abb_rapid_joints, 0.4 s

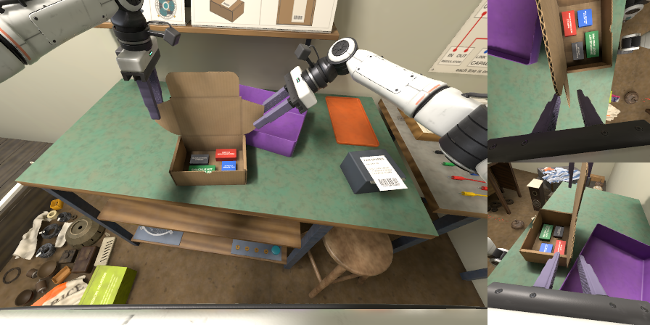R joints 79 24 -77 52 121 -72 -72, 609 -44 143, -1 73 -68, 100 2 0, 42. L joints 95 26 -87 56 87 -100 -59, 602 245 181, -1 9 -100, -100 -3 0, 39. Torso joints 352. Base. Head 0 52. Camera 145 0 515, 62 0 -78, 0 -100 0
T_ROB_R: MoveAbsJ [78.6,24.2,-77.0,51.9,121.1,-71.6,-72.2], vmax, fine, tool0;
T_ROB_R: g_MoveTo 41.5;
T_ROB_L: MoveAbsJ [95.0,25.6,-87.0,55.9,86.8,-99.6,-58.6], vmax, fine, tool0;
T_ROB_L: g_MoveTo 39.5;
Set_torso [352.3];
Set_base [0.0,0.0,0.0];
Set_head [-0.1,51.7];

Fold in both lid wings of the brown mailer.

T_ROB_R: MoveAbsJ [78.6,24.2,-77.0,51.8,121.1,-71.7,-72.2], vmax, fine, tool0;
T_ROB_R: g_MoveTo 0.0;
T_ROB_L: g_MoveTo 0.5;
Set_base [0.2,0.1,0.0];
